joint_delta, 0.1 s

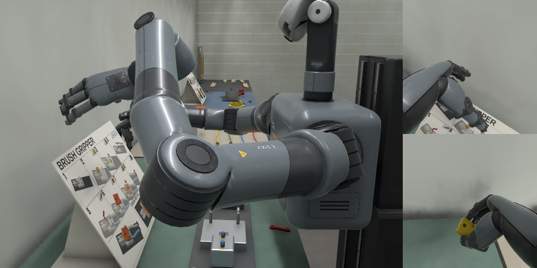R joints 27 71 -17 77 47 -70 46, 607 -624 87, -2 0 -100, 73 -68 -1, 33, tips 17 22 123, 26 71 124, 6 71 124, -13 42 57. L joints 77 57 -33 119 -127 89 -54, 540 2 370, 49 -68 -55, -80 -60 4, 96, tips 17 13 122, 29 -106 123, 6 -107 125, -18 -107 121. Torso joints 555. Base. Camera 296 855 505, 1 -97 -23, -100 -1 0

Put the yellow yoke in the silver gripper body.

R519512508502513473489485t502518495i499491498m500491497r500499500 B500500500
